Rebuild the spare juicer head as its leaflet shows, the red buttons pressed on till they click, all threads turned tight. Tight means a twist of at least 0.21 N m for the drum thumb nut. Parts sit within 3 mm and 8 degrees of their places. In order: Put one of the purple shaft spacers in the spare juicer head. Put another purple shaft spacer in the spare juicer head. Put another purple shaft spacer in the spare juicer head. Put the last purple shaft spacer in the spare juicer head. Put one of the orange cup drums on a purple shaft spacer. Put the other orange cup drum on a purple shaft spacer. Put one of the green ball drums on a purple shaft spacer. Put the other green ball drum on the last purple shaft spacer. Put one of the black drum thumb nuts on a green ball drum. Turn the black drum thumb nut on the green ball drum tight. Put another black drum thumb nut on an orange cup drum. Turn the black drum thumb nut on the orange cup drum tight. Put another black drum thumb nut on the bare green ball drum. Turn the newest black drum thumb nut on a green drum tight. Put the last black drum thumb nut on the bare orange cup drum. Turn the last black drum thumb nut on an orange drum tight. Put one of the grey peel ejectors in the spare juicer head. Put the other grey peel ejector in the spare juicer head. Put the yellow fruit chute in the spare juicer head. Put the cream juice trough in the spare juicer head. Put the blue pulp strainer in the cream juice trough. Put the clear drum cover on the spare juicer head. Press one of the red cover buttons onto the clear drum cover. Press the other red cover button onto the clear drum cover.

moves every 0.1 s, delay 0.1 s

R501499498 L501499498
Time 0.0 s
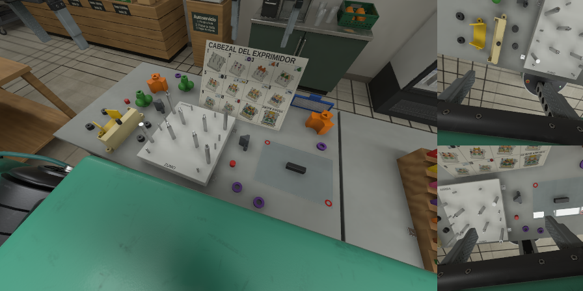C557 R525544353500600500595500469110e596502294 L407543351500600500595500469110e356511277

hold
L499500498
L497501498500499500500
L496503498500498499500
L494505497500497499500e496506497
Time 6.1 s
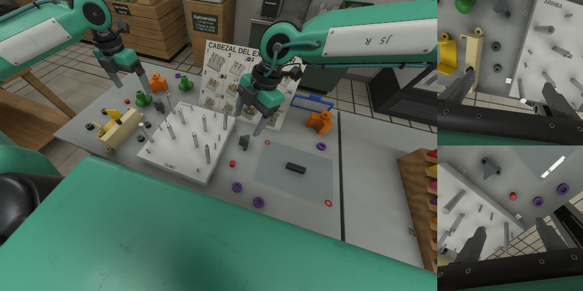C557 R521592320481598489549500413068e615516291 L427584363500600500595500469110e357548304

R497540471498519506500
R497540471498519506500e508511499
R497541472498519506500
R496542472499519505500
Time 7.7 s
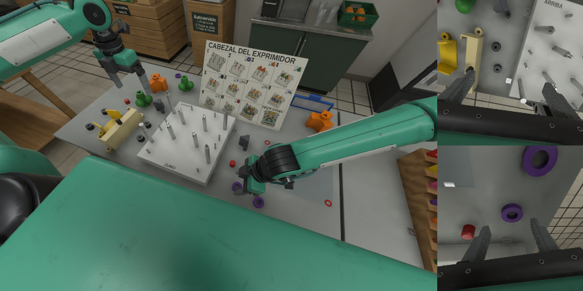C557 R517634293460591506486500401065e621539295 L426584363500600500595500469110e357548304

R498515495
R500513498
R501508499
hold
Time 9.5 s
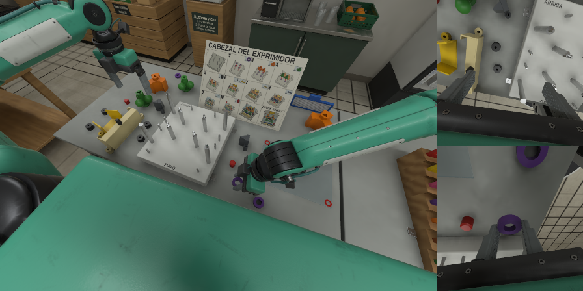C557 R515623293460591506486500401036e619527293 L426585363500600500595500469110e357548304

R485450511e490462491
R479453516
R472459521
R468466525
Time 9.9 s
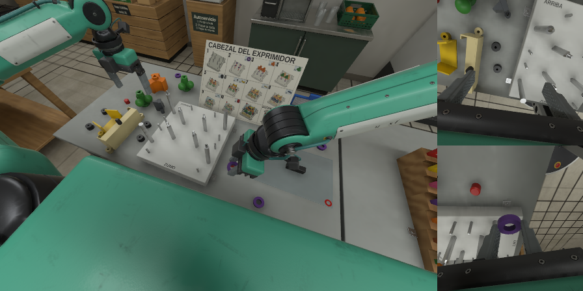C557 R507602299460592506486500401034e613513291 L426584363500600500595500469110e357548304

R464474528
R462482530
R460490531e462503520
R459496532
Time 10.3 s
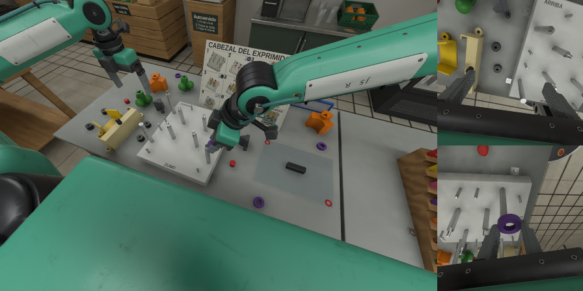C557 R491592312460592505486499401034e599513299 L427584363500600500595500469110e357548304

R459501532
R459506532
R459510532501501501500
R460512532
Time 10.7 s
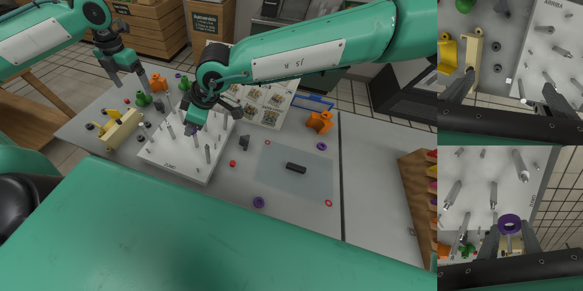C557 R473593326460592505486499401034e581519307 L427584363500600500595500469110e357548304

R463514531
R466516528
R473514522
R482510515
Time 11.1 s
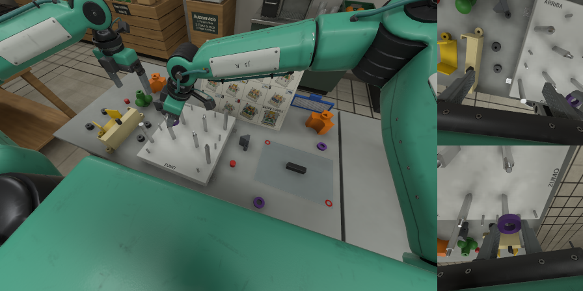C557 R456599339460591505486499401034e565528312 L427584363500600500595500469110e357548304

R492505507
hold
hold
hold
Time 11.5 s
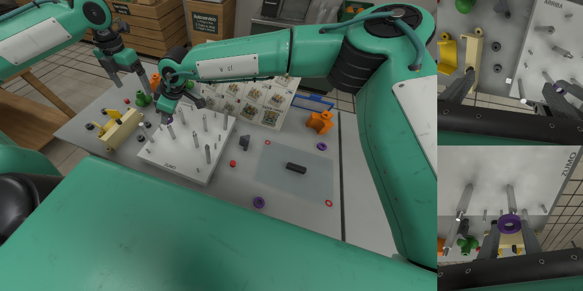C557 R453602342460591506485500401034e563530312 L427584362500600500595500469110e357548304

hold
hold
R501499498
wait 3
R499501495
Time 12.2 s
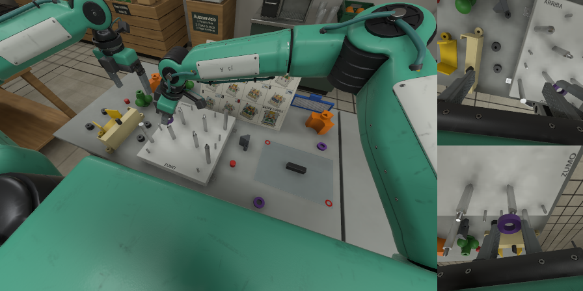C557 R453602342460591506485500401034e563530312 L427584363500600500595500469110e357548304

R497504493
R497510494e493503501
R499517497e494508502
R500526499e494514503
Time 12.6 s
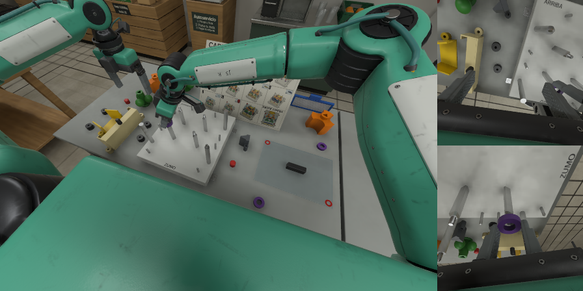C557 R452607341460591506485500401034e561531313 L427584363500600500595500469110e357548304

R501535499
R501539499
R501538499
R501529498
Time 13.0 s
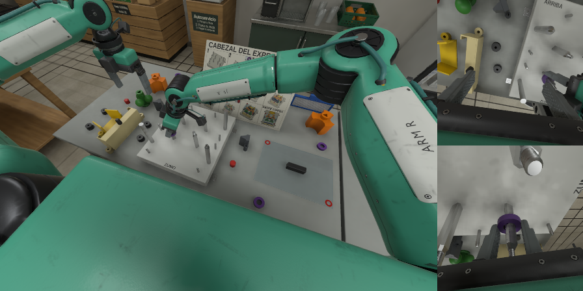C557 R452623341460591506485500401034e559540314 L427584363500600500595500469110e357548304

R501519498
R501509499
hold
hold
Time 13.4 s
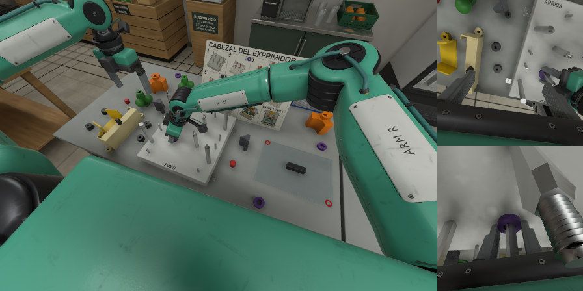C557 R452628341460591506485500401034e558543314 L427584363500600500595500469110e357548304

hold
R501500499500500499516
hold
hold
hold
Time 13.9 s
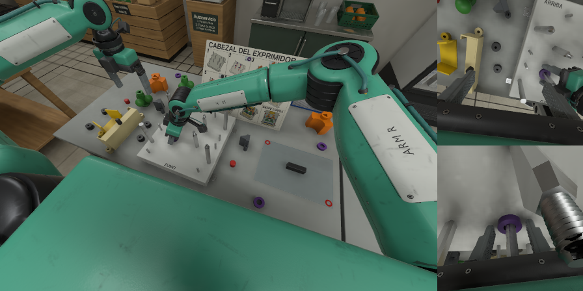C557 R452628341460592506485500401050e558543314 L427584363500600500595500469110e357548304

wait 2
R500493499
R501484499
R503472498
R507461497
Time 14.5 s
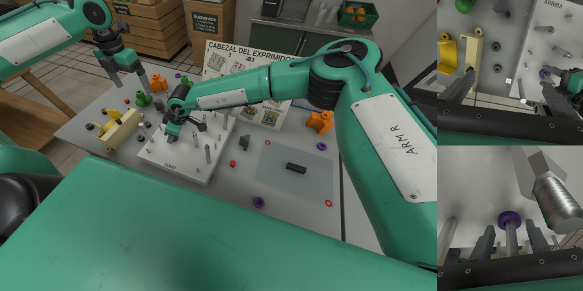C557 R452624341460592506485500401050e559539314 L427584363500600500595500469110e357548304

R516456496
R526456494
R535461492
R543470490
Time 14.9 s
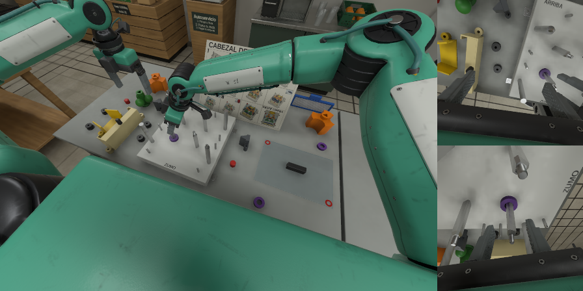C557 R460606339460592506485500401050e571528311 L427584363500600500595499469110e357548304

R548479488e547484488
R550487486e547490487
R551494485e548494485
R552499484e548498483
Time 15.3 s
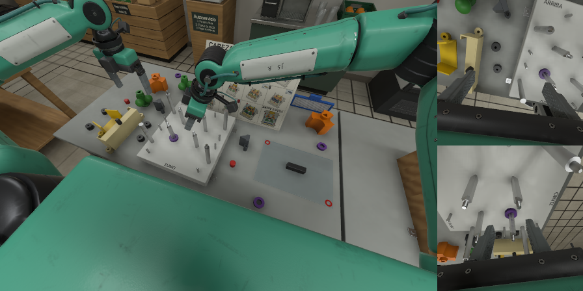C557 R481598334460591507485501401050e592522305 L427584363500600500595499469110e357548304

R551502483499499500505e547500481
R551506482e546503479
R551509482500500500505e545505477
R550510481e543507475
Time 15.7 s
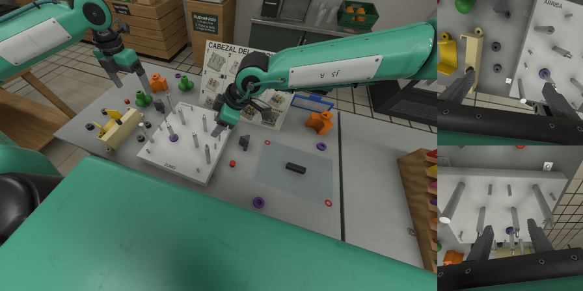C557 R503599328460591506486500401060e613522295 L427584363500600500595500469110e357548304

R549512479499500500505e541508473
R548514478
R547515478
R547516478
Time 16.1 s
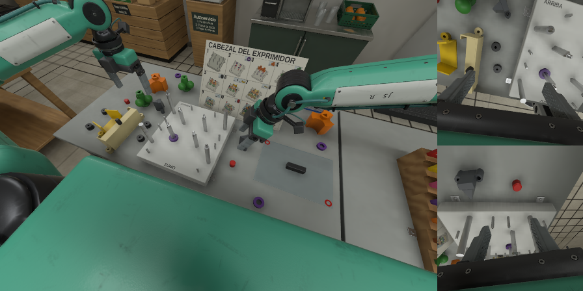C557 R524605319459591506486500401065e631526282 L426584363500600500595499469110e357548304

R546517477
R545519476e532512462
R544520476
R543521476500500499500
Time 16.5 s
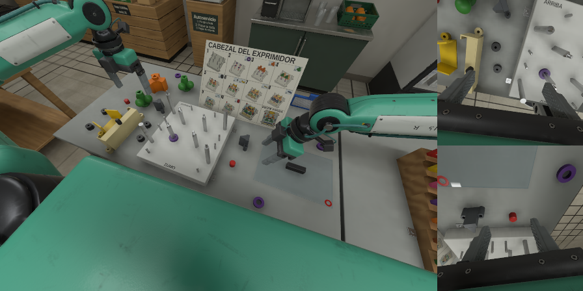C557 R543613310459591506486500401065e646532265 L426584363500600500595500469110e356548304

R541523475
R538523476e520516460
R531522480e514513468
R521519486
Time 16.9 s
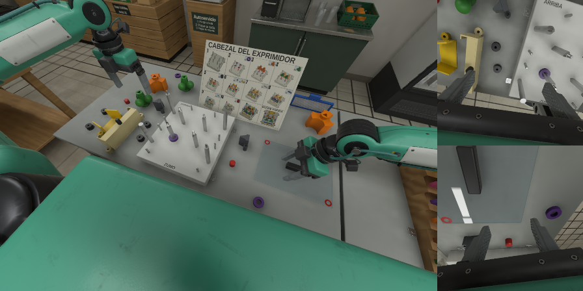C557 R561623300460591506485500401065e656539247 L426584363500600500595500469110e356548304

R511513492
R504506496
R501501499
hold
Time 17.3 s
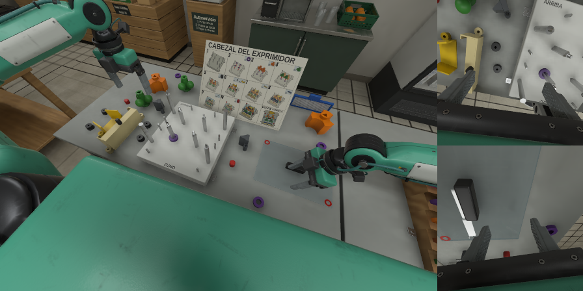C557 R565628297460591506486500401065e657542244 L426584363500600500595500469110e356548304

hold
B497502500
B488510500
B477519500
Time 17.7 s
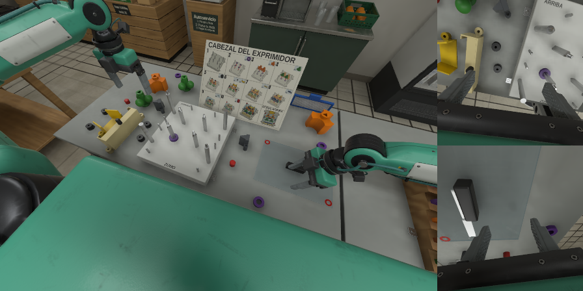C557 R564628297459591505485499401065e655541243 L426584362500600499595500469110e355548303

B467527500
B460533500
B458534499
B461532499
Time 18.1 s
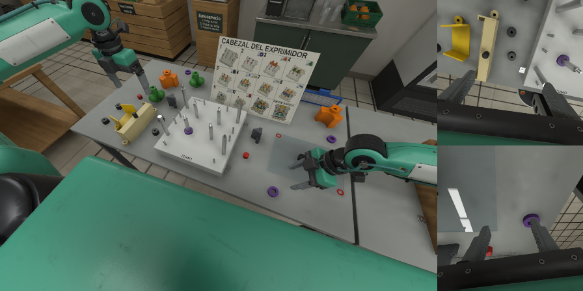C557 R565627297460591506485500401065e658541244 L426584363501600500595499469110e357548304

B469526500
B479517500
B491507500
hold
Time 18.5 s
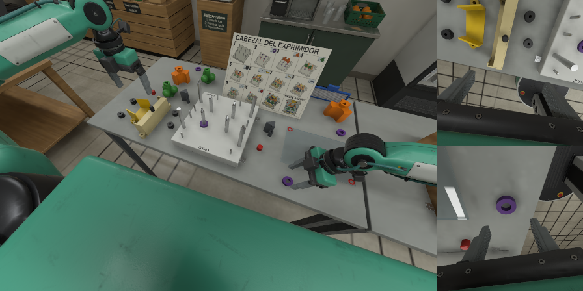C557 R566627298460592506486500401065e658542245 L427585363501600500595499469110e358548306

hold
hold
hold
hold
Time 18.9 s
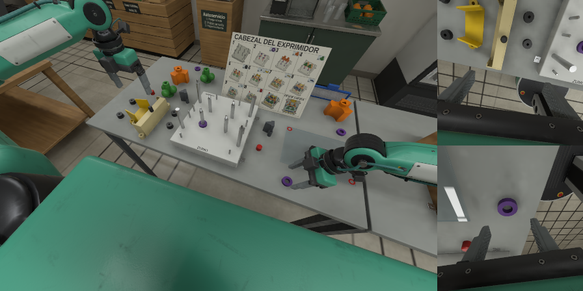C557 R565628298460591506485500401065e657541244 L426584363500600500595500469110e356548304

hold
hold
R501506500 L501499499
R500514500
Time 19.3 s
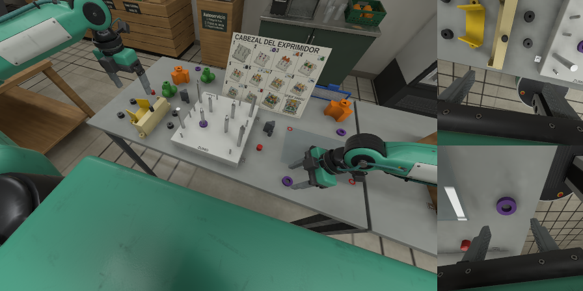C557 R565629298460591506485500401065e657542245 L426584363500600500595500469110e356548304

R499520500e499516507
R500523501e500522505
R500519501
R500513499
